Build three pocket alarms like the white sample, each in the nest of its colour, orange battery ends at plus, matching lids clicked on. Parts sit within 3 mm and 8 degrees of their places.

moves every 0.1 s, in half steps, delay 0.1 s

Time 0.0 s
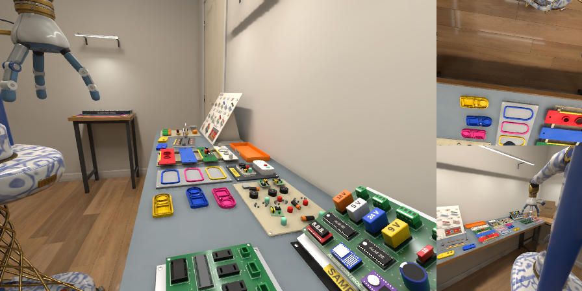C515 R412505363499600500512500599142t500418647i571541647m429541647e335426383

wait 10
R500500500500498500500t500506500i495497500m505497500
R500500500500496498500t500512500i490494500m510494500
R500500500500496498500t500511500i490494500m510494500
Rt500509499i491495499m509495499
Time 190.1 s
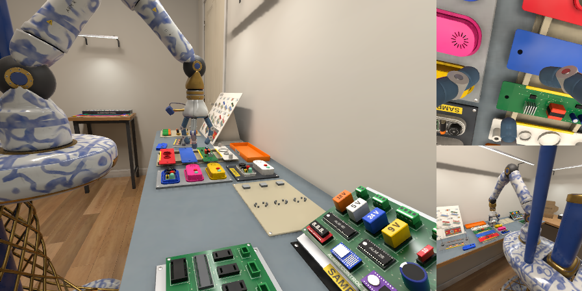C515 R480545427501600500502500600066t500459647i535521647m464520647e426426403

R445500560502494502500e475494521
R446500562502494502500t500501500i499499500m501500500
R446500562500494500500
R445500560500494500500
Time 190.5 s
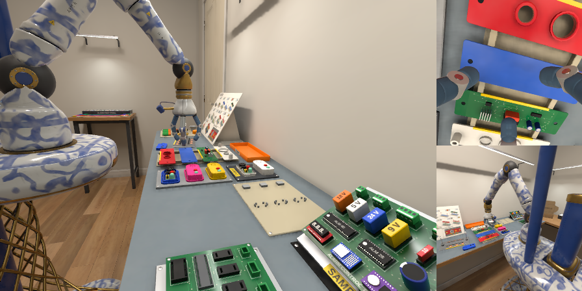C515 R468546440501600500497500600065t500460647i535520647m465520647e420425408

R445500560502496500500
R447500560502494500500
R447500560500494502500
R445500560500494502500
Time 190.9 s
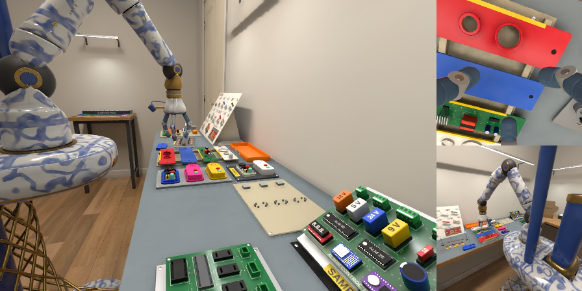C515 R456546453500600500493500600064t500460647i534520647m465520647e415425413

R446500562500494500500
R444500562502494500500
R445504560502496500500
R447512558500496500500
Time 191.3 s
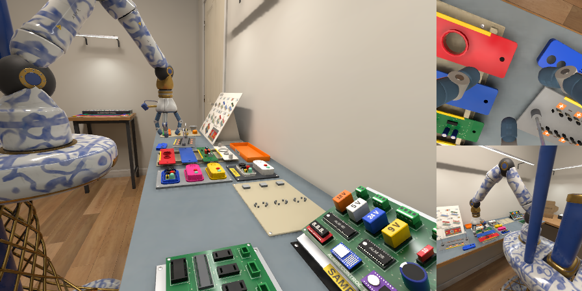C515 R444546467501600500489500599064t500460647i534520647m465520647e411426419

R452528553500496500500
R460540547502496500500
R473546531
R485544515502498500500
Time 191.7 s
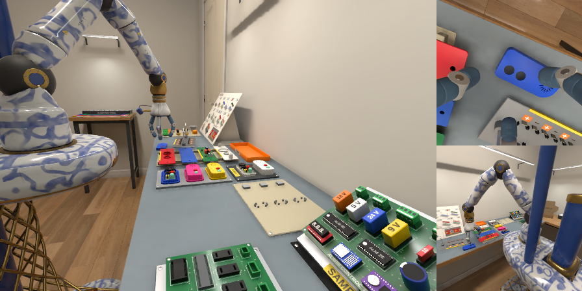C515 R436554477501600500487500599064t500460647i534520647m465520647e410431427

R495528505500498500500
hold
hold
hold
hold
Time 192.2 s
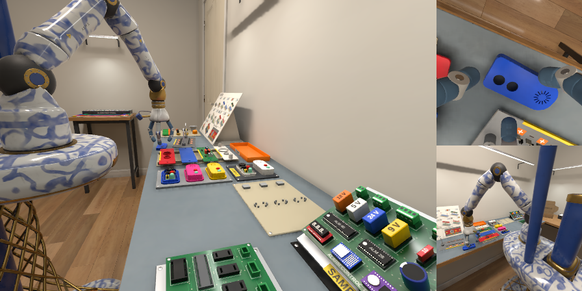C515 R435557477501600500486500599064t500460647i534520647m465520647e410433429

R500516500
R500532500
R502536500
R500528500t500503500i498498500m503499500
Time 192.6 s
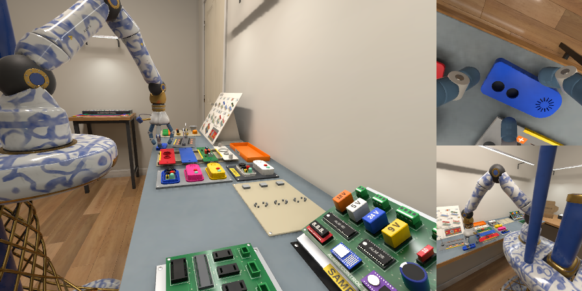C515 R435563477500600500486500599064t500460647i534520647m465520647e412436432

R500516498t500508500i493495500m508496500
Rt500506500i496497500m505497500
R500500500t500504499i494497498m506497498
Rt500507498i489494497m510494497
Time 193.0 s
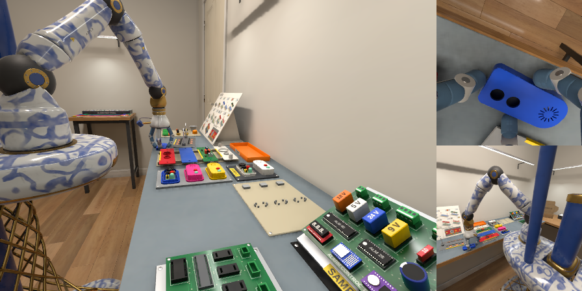C515 R435565477500600500486500599049t500467646i529516646m472516646e412437433

Rt500510497i487493496m512493496
R500496500t500509498
R500478498
R501456494t500507498
R510432471m511495497e485458454
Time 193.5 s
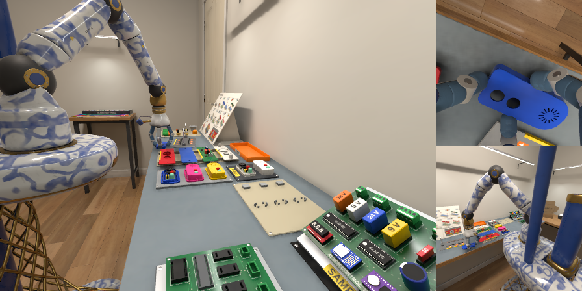C515 R435560477501600500486500599047t500469646i528516646m472515646e411435430

R522420445500498500500e485446434
R532438415500496502500e495450427
R538464394500494502500
R542484384
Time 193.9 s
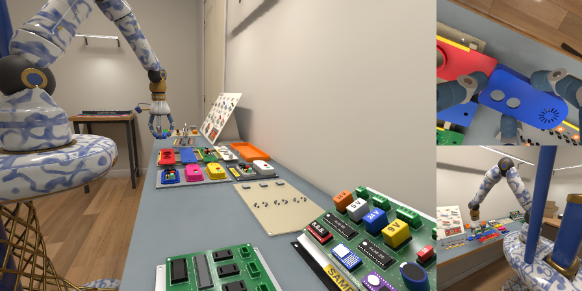C515 R441547460500600501483499599047t500469646i528516646m472515646e410424415

R545496383498496500500
R545500383498494500500
R545500381498494500500
R544500378498494500500
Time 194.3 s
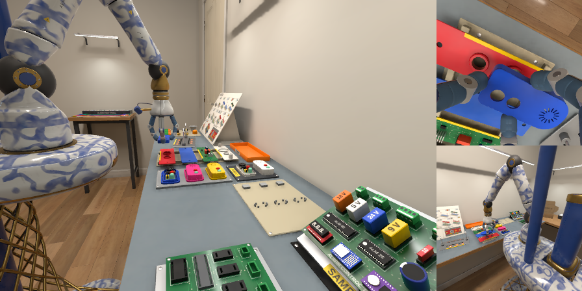C515 R451547435500600501480499598047t500469646i528516646m472515646e412420402

R543500380
R543500382498496500500
R545502383496494499500
R544506385
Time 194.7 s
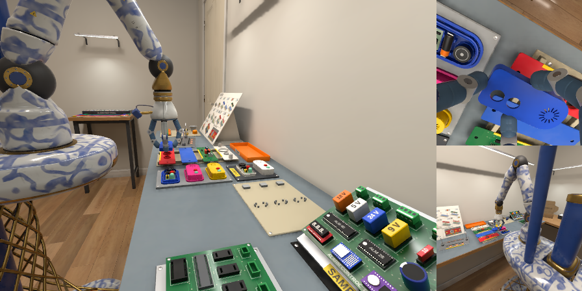C515 R460547409500600501476499597047t500469646i528516646m472515646e415418391

R540510394498498500500
R528522426498498500500m512496497
R516532460498498500500
R507522485
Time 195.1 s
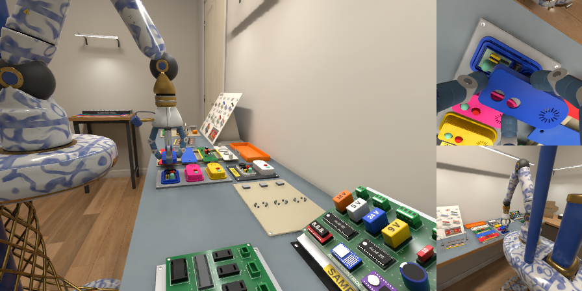C515 R466551393500600501474499597047t500469646i528516646m473516646e422420386

hold
R498500500
hold
R500502500
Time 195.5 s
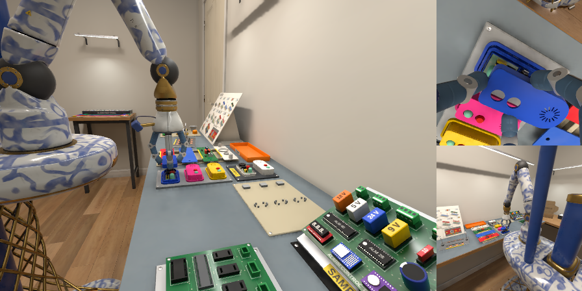C515 R466552392500600500474500597047t500469646i528515646m473516646e423421386

R504510489
R506522481
R505530485500502500500
R501534494
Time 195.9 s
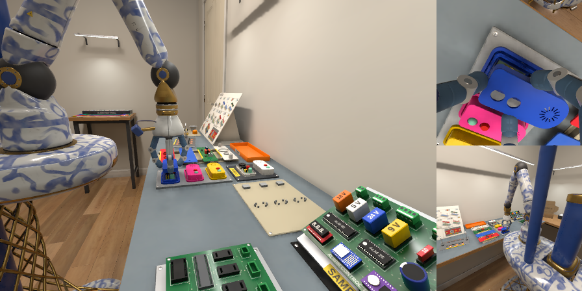C515 R467557389500600500475500597047t500469646i528515646m473516646e427423385

R500528500
R500518500t500505498i491496497m509496497
Rt500502499i497499499m503499499
R500502500t500499500i501500500m499500500
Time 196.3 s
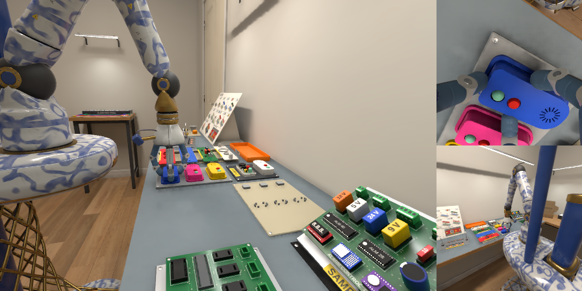C515 R467561389500600500475500597048t500468646i529516646m473516646e431425386

Rt500499500i501501500m499501500
Rt500498500i501501500m499501500
Rt500497500i502501500m498502500
Ri502501500
Rt500499500i501501500
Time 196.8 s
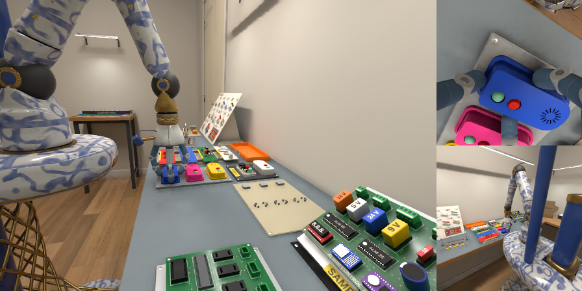C515 R467561389500600500475500597054t500465646i531517646m470518646e431425386

R500496500t500499500m498501500e496498507
R500488500i500501500
R500480500
R498476500t500499500
